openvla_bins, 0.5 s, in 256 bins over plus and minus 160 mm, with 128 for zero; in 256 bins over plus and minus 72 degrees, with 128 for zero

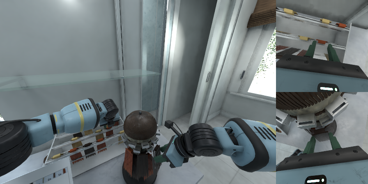R 96 271 402, -48 63 61, 61 -27 75, 46. L -190 218 605, -24 66 71, 88 -16 44, 39. Base. Camera 597, 0 -94 -34

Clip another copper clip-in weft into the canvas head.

121 126 134 128 128 128 78 126 135 135 128 128 128 90 128 128 128
